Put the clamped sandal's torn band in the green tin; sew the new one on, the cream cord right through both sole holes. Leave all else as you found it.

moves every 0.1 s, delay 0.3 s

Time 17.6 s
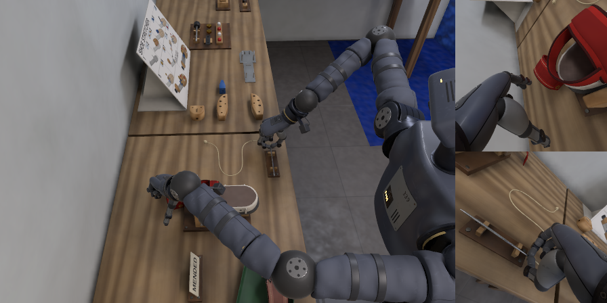C546 R534746488500600500400500494000t518538606i519551608m507545564r490543556l478542552e619666533 L454725411464593489529500404096t515512623i524394624m506394625r490460566l479461560e535686340

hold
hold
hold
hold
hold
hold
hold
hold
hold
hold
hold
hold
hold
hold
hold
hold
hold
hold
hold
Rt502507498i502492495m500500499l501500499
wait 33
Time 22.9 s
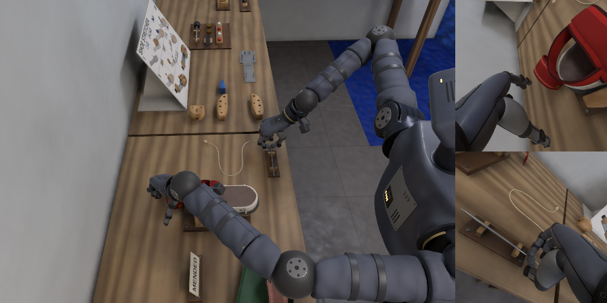C546 R534746488500600500400500494000t518538606i519551608m507545563r490543556l478542551e619666533 L454725410464593489529500404096t515512623i524394624m506394625r490460566l479461560e535686340

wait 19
L501500511
L503501523500499500500e501496521
L505502534499498501500e502494531
L505502538499498501500e506494535
L506502539500498501500
L505504536
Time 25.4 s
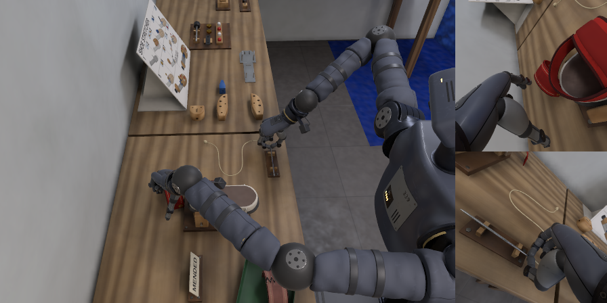C546 R534746488500600500400500494000t518538606i519551608m507545563r490543556l478542551e619666533 L454726417464593489530500405096t515512623i524394624m506394625r490460566l479461560e535685344

L503514525
L501523513
L500527503
L500527500
